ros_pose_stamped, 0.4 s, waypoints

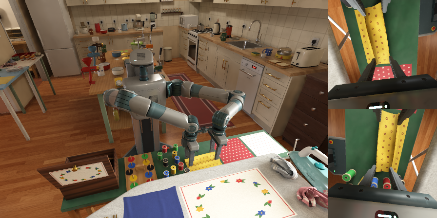R 584 136 829, 0 0 -100, 100 -2 0, 50. L 585 298 828, 0 0 -100, -100 2 0, 50. Base. Camera 1230 -177 1633, -81 22 -54, 28 96 -3
right_pose: {position: {x: 0.5836, y: 0.1359, z: 0.8290}, orientation: {x: 0.715, y: 0.699, z: 0.001, w: 0.002}}
right_gripper: {position: 0.0497}
left_pose: {position: {x: 0.5850, y: 0.2978, z: 0.8280}, orientation: {x: 0.701, y: -0.714, z: -0.001, w: 0.002}}
left_gripper: {position: 0.0498}
base: {forward: 0.0000, left: 0.0000, turn_left: 0.000}

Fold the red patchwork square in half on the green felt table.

right_pose: {position: {x: 0.5869, y: 0.1364, z: 0.8302}, orientation: {x: 0.713, y: 0.701, z: 0.001, w: 0.001}}
right_gripper: {position: 0.0537}
left_pose: {position: {x: 0.5889, y: 0.2980, z: 0.8291}, orientation: {x: 0.703, y: -0.711, z: 0.001, w: 0.003}}
left_gripper: {position: 0.0538}
